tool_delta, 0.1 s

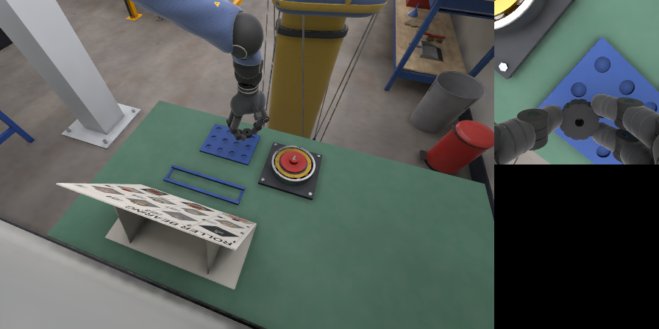R 3 617 559, 0 100 1, -94 0 -33, 26, tips 0 -24 176, 15 23 177, -15 26 178. Base. Camera 707, 0 83 56, 100 0 0

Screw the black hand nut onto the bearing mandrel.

R540470487500500478485t500522491i500485495m500481494 B500500500
